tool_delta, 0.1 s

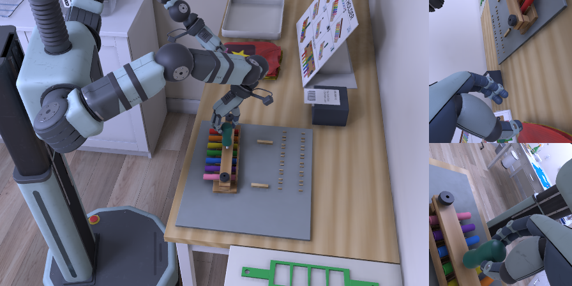R -1 988 1036, 0 100 -1, -92 0 -38, 27, tips 13 19 104, 20 59 105, 5 58 105, -9 35 47. L -20 976 1375, 43 85 30, -58 0 82, 36, tips 13 -15 104, 20 -64 105, 5 -64 105, -8 -34 56. Base. Camera 1908, -3 71 70, 100 4 0

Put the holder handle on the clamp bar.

R500499501500500500485t501515496i499492498m500491497r500500500 L500500501500500500499t500500500i500500500m500500500r500500500 B500500500
